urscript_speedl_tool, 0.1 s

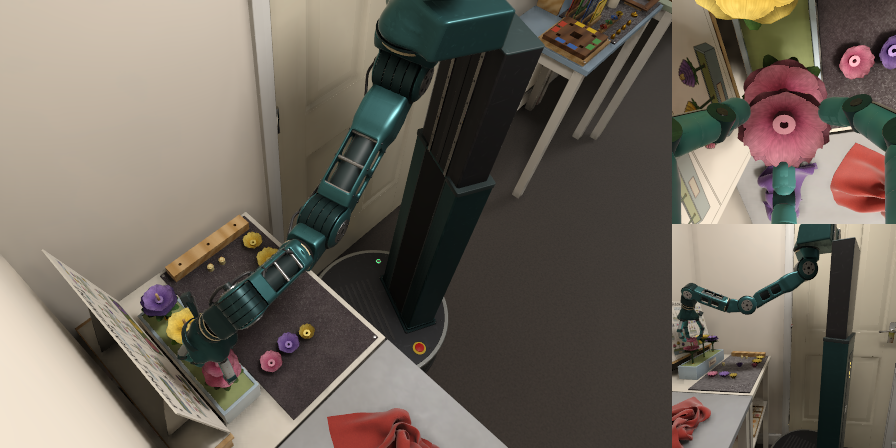R -190 1040 397, 1 100 0, 100 -1 10, 56, tips 0 -36 152, 32 18 152, -31 18 152. Base. Camera 1249, 4 81 58, 100 -5 0

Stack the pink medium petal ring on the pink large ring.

speedl(in_tool([0.000, 0.000, 0.000, 0.00, 0.00, 0.00]), a=5)
rq_move(184)
set_thumb([0.000, 0.000, 0.000])
set_index([0.000, 0.000, 0.000])
set_middle([0.000, 0.000, 0.000])
set_base([0.000, 0.000, 0.00])
